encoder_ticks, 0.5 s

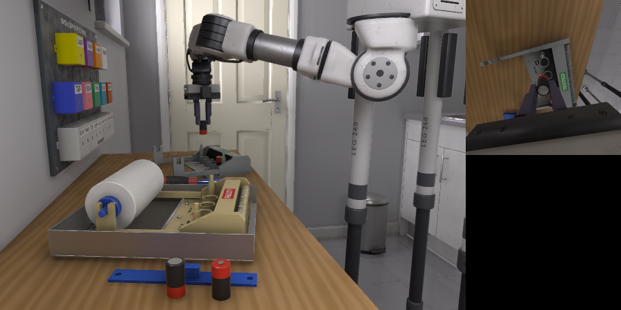R joints 44 105 99 69 72 88 -18, 364 -614 153, 0 1 -100, -100 6 0, 24. Torso joints 673. Base. Camera 861 564 278, -45 -87 -19, -89 46 -1
2550,3244,3172,2835,2872,3045,1838,24,673,0,0,2048

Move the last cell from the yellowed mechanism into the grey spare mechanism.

2600,3178,3211,2775,2910,2997,1840,18,673,0,0,2048
